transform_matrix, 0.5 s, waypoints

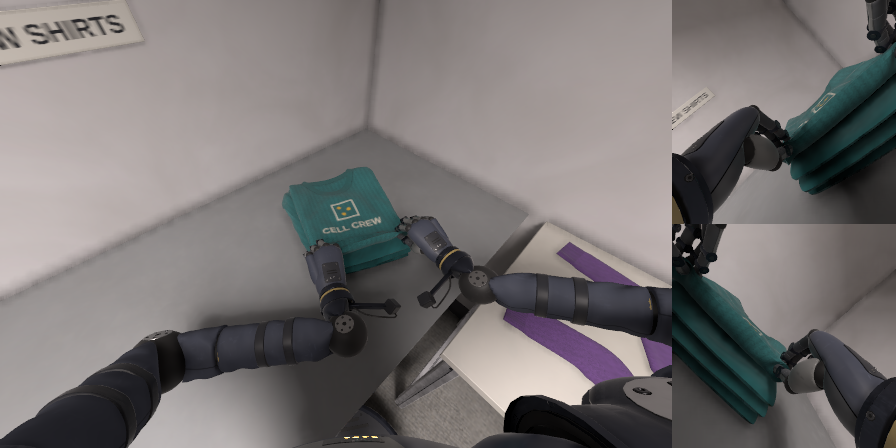R 514 -248 95, 69 10 -72, 64 38 67, 0, tips 23 47 121, 20 62 127, 5 56 125, -13 50 121, -28 52 109. L 477 -38 96, 68 15 -72, -73 1 -68, 0, tips 16 -43 122, 21 -58 127, 2 -56 126, -13 -49 123, -27 -49 110. Base. Head -9 49. Camera 128 -12 612, 65 -10 -75, -15 -99 0
right matrix: -0.339 0.640 0.690 0.514 0.920 0.379 0.101 -0.248 -0.197 0.669 -0.717 0.095; gripper: 0.000; thumb: 0.023 0.047 0.121; index: 0.020 0.062 0.127; middle: 0.005 0.056 0.125; ring: -0.013 0.050 0.121; little: -0.028 0.052 0.109
left matrix: 0.094 -0.729 0.678 0.477 -0.989 0.008 0.146 -0.038 -0.112 -0.685 -0.720 0.096; gripper: 0.000; thumb: 0.016 -0.043 0.122; index: 0.021 -0.058 0.127; middle: 0.002 -0.056 0.126; ring: -0.013 -0.049 0.123; little: -0.027 -0.049 0.110
base: 0.000 0.000 0.000
head: -0.152 0.849

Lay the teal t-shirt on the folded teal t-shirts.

right matrix: -0.340 0.646 0.684 0.512 0.920 0.378 0.101 -0.248 -0.193 0.663 -0.723 0.093; thumb: 0.021 0.074 0.104; index: 0.020 0.035 0.115; middle: 0.005 0.046 0.119; little: -0.028 0.053 0.109
left matrix: 0.095 -0.728 0.679 0.475 -0.989 0.007 0.146 -0.039 -0.111 -0.685 -0.720 0.094; thumb: 0.021 -0.076 0.103; index: 0.019 -0.031 0.115; middle: 0.004 -0.043 0.119; ring: -0.012 -0.047 0.122
